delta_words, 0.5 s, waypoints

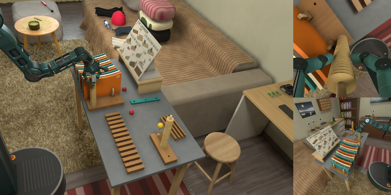R -224 1027 1266, 0 100 1, -70 1 -71, 37, tips 0 -27 152, 24 14 152, -22 13 152. Base. Camera 2014, 8 66 75, 99 -11 0

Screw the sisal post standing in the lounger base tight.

R near 1 ccw 56 close 1t500501501i500500501m501500500 B500500500
